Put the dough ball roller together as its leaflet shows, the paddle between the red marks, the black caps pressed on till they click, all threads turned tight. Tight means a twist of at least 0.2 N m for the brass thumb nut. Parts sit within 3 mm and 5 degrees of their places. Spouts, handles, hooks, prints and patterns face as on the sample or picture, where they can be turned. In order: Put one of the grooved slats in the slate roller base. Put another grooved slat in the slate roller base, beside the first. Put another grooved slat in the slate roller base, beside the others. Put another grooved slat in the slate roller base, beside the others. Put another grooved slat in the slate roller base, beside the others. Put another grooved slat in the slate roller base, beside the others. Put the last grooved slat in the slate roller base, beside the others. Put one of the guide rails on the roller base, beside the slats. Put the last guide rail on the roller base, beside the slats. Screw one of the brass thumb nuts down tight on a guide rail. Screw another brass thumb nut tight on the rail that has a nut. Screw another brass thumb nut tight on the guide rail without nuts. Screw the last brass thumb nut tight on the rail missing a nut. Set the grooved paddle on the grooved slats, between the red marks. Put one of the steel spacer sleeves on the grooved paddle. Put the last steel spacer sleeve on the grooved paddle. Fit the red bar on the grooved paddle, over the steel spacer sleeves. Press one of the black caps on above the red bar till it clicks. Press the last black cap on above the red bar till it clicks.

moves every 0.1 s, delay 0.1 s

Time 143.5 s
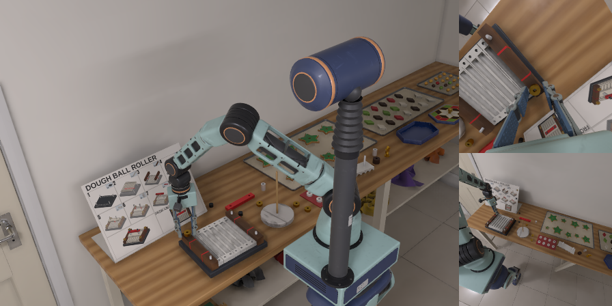C531 R444783581500600500404500471037e497655540

R500500500500444500500
R500500500501443500500
R500500500501443500500
R500500500500442499500
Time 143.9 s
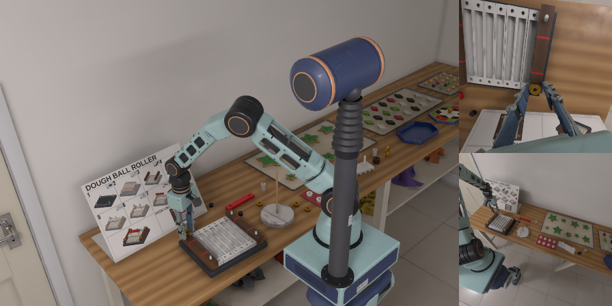C531 R444783580500600500458500409037e500653548

R500500501500443499500
R501500500500444500500
R501500500500444500500e507499514
R500500500501443500500
